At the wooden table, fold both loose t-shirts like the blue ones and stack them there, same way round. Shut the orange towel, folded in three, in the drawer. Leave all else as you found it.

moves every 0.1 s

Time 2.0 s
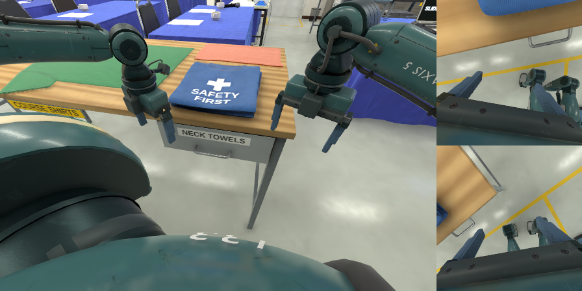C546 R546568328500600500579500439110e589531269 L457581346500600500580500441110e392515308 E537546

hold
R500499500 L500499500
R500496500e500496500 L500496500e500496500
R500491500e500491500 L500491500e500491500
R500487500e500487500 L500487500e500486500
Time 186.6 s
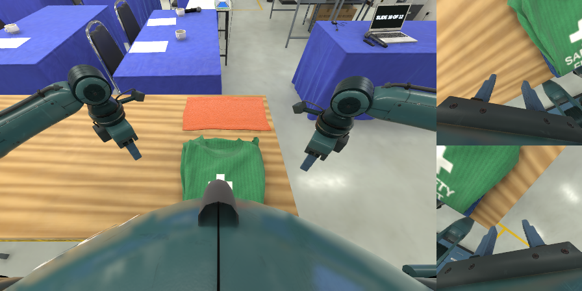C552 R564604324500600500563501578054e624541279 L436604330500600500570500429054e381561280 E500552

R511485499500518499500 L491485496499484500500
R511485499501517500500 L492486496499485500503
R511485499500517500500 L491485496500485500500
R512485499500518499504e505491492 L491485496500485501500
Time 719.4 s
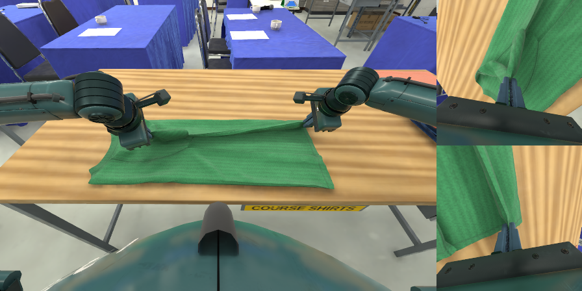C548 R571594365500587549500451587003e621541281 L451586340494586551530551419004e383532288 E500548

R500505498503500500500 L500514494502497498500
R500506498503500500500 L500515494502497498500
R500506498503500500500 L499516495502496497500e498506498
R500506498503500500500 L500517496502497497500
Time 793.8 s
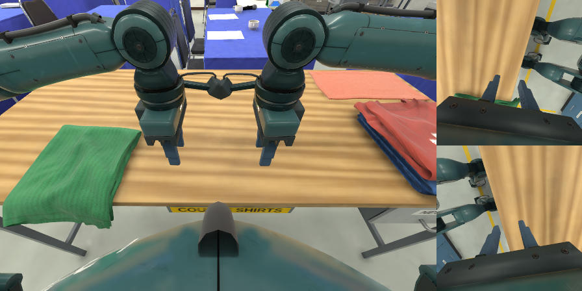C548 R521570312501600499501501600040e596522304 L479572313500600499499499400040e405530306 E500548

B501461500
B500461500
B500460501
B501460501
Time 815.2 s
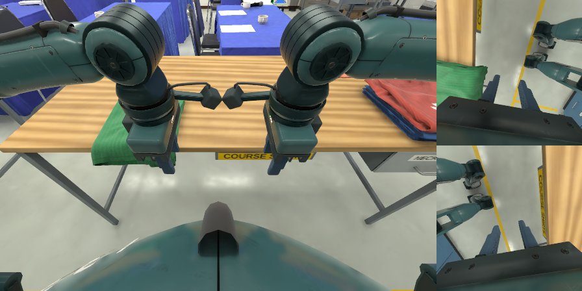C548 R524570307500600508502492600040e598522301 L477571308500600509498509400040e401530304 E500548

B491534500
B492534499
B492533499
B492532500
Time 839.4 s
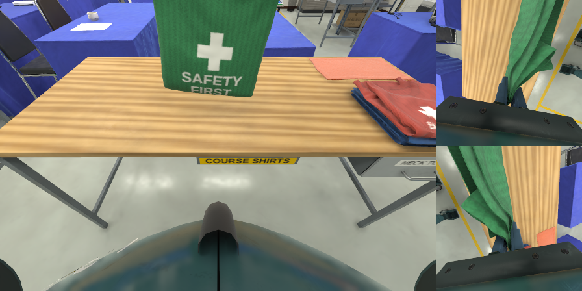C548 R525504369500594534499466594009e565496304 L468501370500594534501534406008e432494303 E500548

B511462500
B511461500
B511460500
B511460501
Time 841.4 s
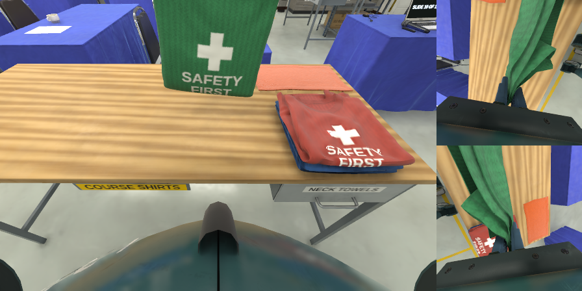C548 R525504369499594534499466594009e565496304 L468501370500594534501534406008e432494303 E500548

B510462501
B510462501
B510462500
B510463500
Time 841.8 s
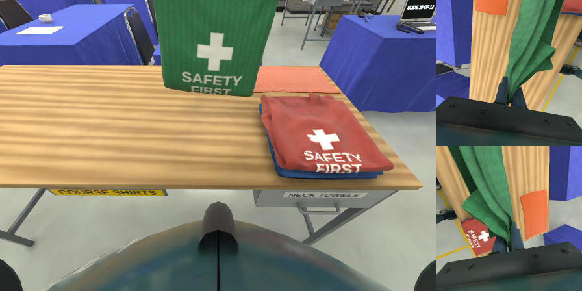C548 R525504369500594534499466594009e568496305 L468501370500594534501534406008e434494303 E500548

B510464500
B510465501
B510466501
B509466500
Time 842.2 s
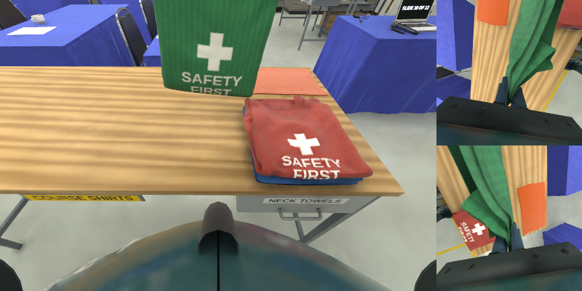C548 R525504369500594534499466594009e565496304 L468501370500594534501534406008e432494303 E500548

B509467500
B509468500
B508469500
B508470500
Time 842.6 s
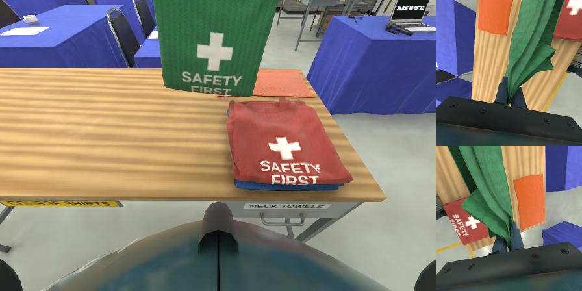C548 R525504369500594534499466594009e565496304 L468501370500594534501534406008e432494303 E500548

B508471501
B508472501
B507472500
B507473500
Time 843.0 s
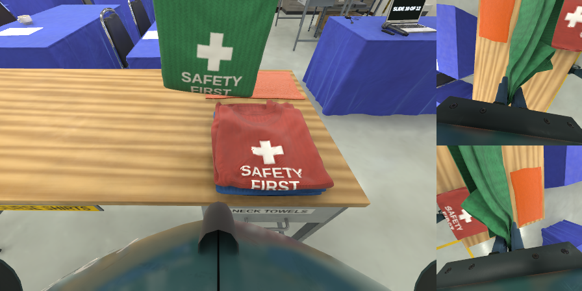C548 R525504369500594534499466594009e566496304 L468501370500594534501534406008e432494303 E500548

B507475500
B507476500
B506477500
B506479501
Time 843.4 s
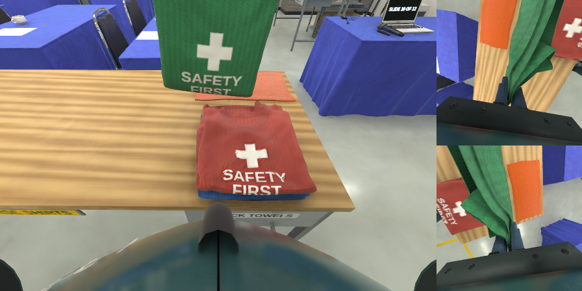C548 R525504369500594534499466594009e565496304 L468501370500594534501534406008e432494303 E500548

B506480500
B505481500
B505482500
B504483500
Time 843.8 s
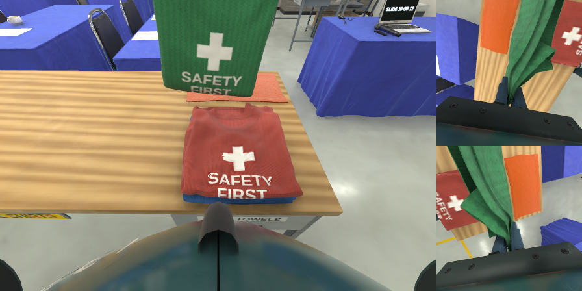C548 R525504369499594534499466594009e566496305 L468501370500594534501534406008e433494303 E500548

B504485500
B504486500
B504487500
B503489501
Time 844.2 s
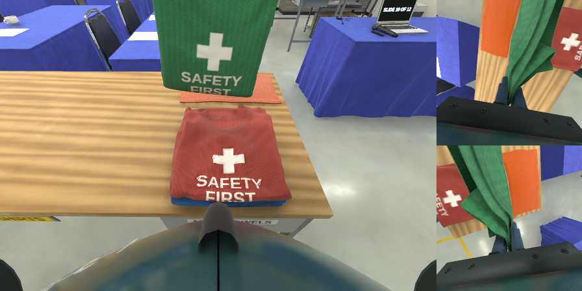C548 R525504369500594534499466594009e565496304 L468501370500594534501534406008e432494303 E500548

B502490501
B502491500
B502493500
B502495500
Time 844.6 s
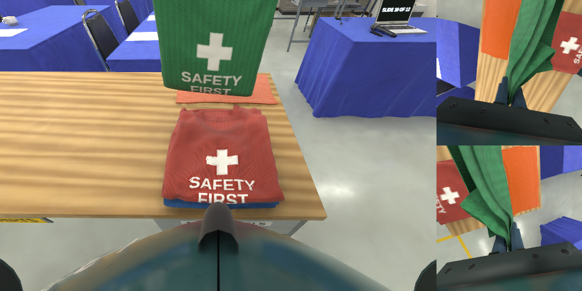C548 R525504369499594534499466594009e565496304 L468501370500594534501534406008e432494303 E500548

B501496500
B501497500
hold
hold
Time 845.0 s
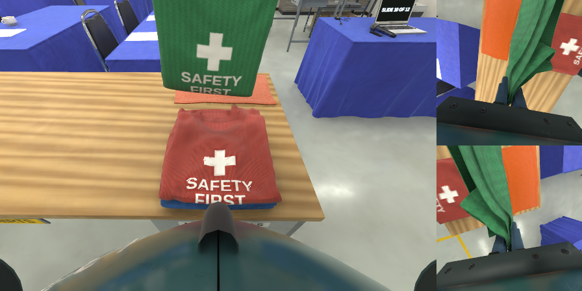C548 R525504369499594534499466594009e565496304 L468501370500594534501534406008e432494303 E500548

hold
hold
hold
hold
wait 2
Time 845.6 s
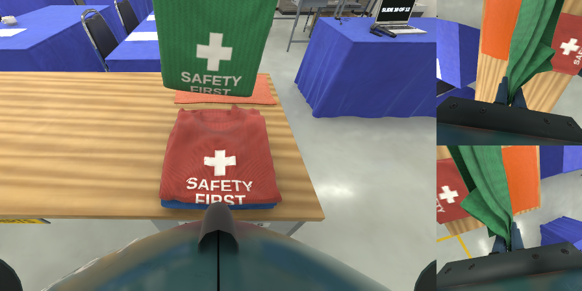C548 R525504369500594534499466594009e565496304 L468501370500594534501534406008e432494303 E500548

R502500488499500500500e511498497 L501502487499500500500e489498496
R503500476498500500500e521495493 L503503475498500500500e478495492
R504499470498501500500e523494491 L503503469498501500500e476492490
R503500471497501500500e521493490 L503504469497501500500e479490487
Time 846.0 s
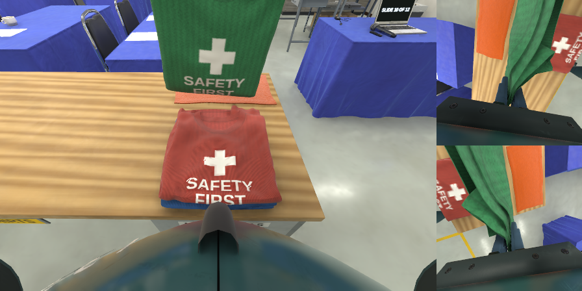C548 R526504360500595532500468595009e573495302 L470503360500595532501532405008e425492300 E500548

R503501472497500500500e519492489 L502506470497500500500e482489485
R503501471497500500500e518491487 L503505471497500500500e484488484
R502501470497501500500e516489485 L502505470497501500500e485487483
R501500471496501500500e514486483 L501505470497501500500e486487482
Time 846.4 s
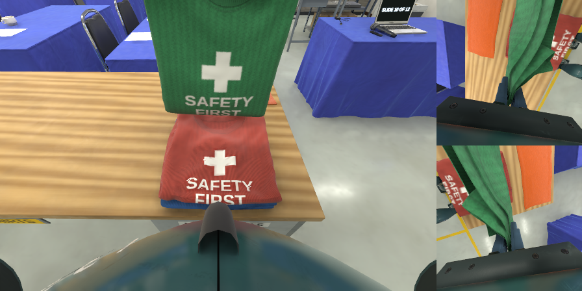C548 R527504347500596528500472596009e581491296 L471505347500596528500528404008e417487293 E500548

R500500471496500500500e512485482 L500505470496501500500e487492486
R500501471496500500500e511485481 L500505470495500500500e489493487
R501503471495500500500e510486480 L500506470495500500500e490492486
R500504470494500501500e509490484 L500506470495500500500e491495488
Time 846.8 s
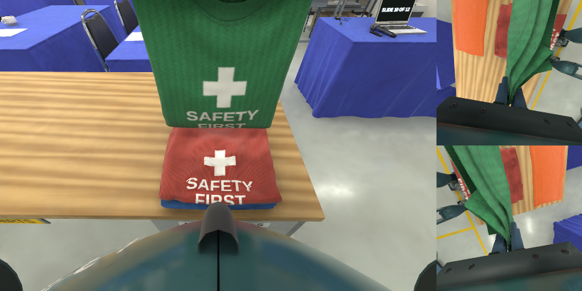C548 R527505334500597522500478597009e586484288 L471508333500597522500522403008e411484286 E500548

R500505470494500501500e509496489 L499506470494500500500e491499492
R500506470494500500500 L499506470494500500500e491500494
R500507470494500500500 L500506470494500500500e492500494
R500507470494500500500 L500507470494500500500e492500494
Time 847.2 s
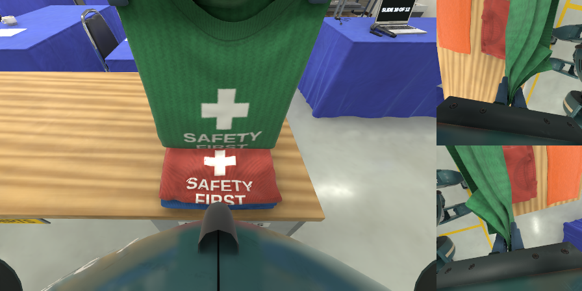C548 R527508322500599515500485599009e590483284 L471510322500599515500515401008e407483283 E500548

R500508470494500500500 L499508470494500500500
R500508471494500500500 L499508470494500500500
R500508471493500500500 L500508471493500501500
R500508470493500500500 L500508471493500501500
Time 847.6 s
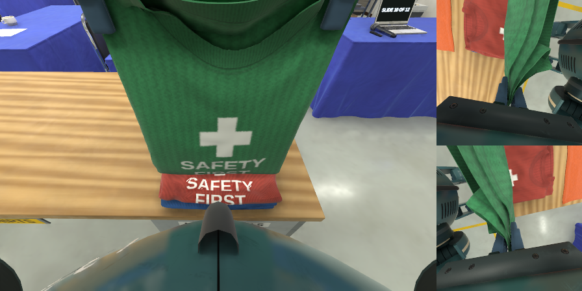C548 R527512308500600505500495600009e594484282 L471514307500600505500505400008e404484281 E500548

R500509471492500500500e506500495 L499509471493500500500e493501494
R499508473493500500500 L499508473493500500500e494500494
R499505483496500500500 L500505483495500500500
R500502494498500500500
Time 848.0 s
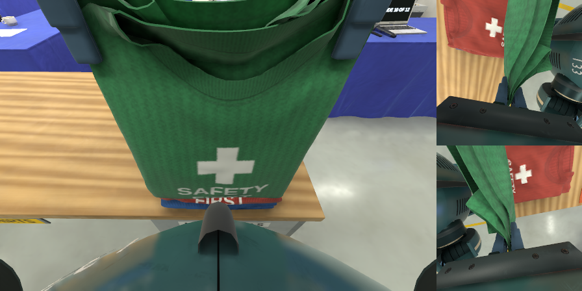C548 R527515298500600497500503600009e596484280 L471517298500600497500497400008e402484279 E500548

hold
hold
hold
hold
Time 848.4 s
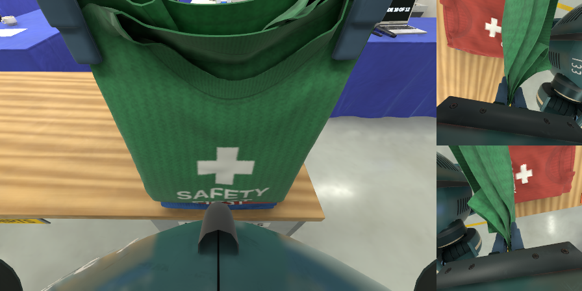C548 R527515298500600497500503600009e596484280 L471517298500600497500497400008e402484279 E500548

L500500500
hold
hold
hold
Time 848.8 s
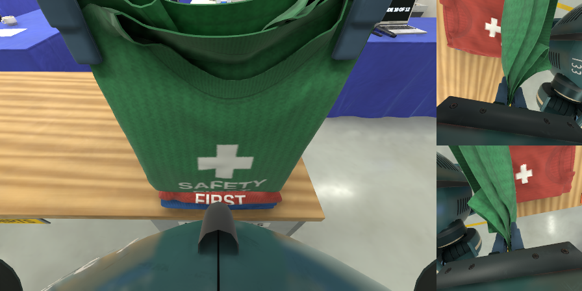C548 R527515298500600496500504600009e596484280 L471517298500600497500497400008e402484279 E500548

hold
hold
hold
hold
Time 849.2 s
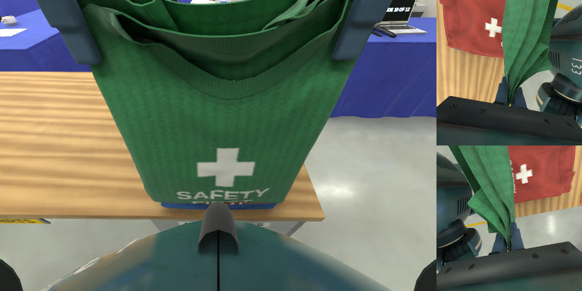C548 R527515298500600496500504600009e596484280 L471517298500600497500497400008e402484279 E500548

hold
hold
hold
hold
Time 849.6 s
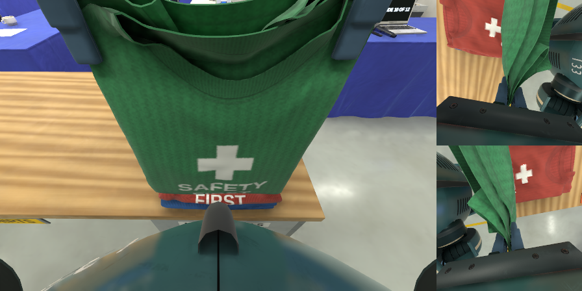C548 R527515298500600497500503600009e596484280 L471517298500600497500497400008e402484279 E500548

hold
hold
hold
hold
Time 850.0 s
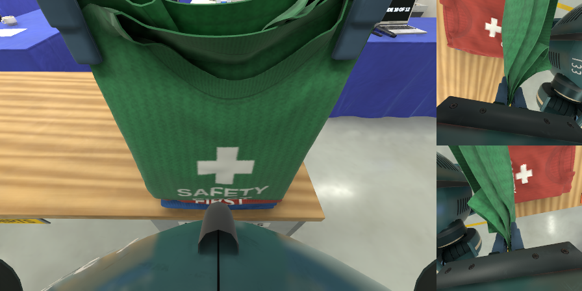C548 R527515298500600497500503600009e596484280 L471517298500600497500497400008e402484279 E500548

hold
hold
hold
hold
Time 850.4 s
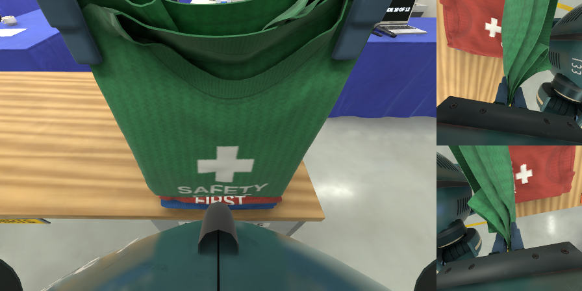C548 R527515298500600497500503600009e596484280 L471517298500600497500497400008e402484279 E500548

hold
hold
hold
hold
hold
